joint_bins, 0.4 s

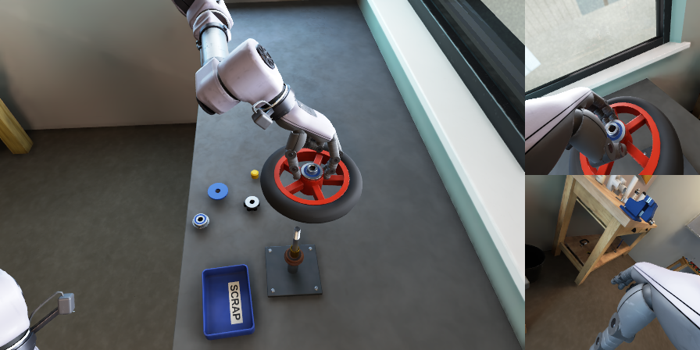R joints 52 -21 9 138 31 -137, 618 68 81, 0 0 -100, 100 0 0, 96, tips 15 -12 123, 26 105 124, 5 106 125, -16 106 122, -40 102 103. L joints -12 47 105 8 -75 98, 425 569 235, 25 -6 -96, -24 -97 0, 38, tips 16 -20 124, 23 -73 125, 5 -73 126, -12 -43 56, -28 -40 51. Torso joints 644. Base. Camera 789 349 735, -60 20 -77, 34 94 -1

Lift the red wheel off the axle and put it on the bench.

130 128 125 127 127 130 255 128 128 128 128 128 128 128 128 128 128 128 128 128 128 128 68 169 119 138 162 204 61 128 128 128 128 128 128 128 128 128 128 128 128 128 128 128 128 128 128 128
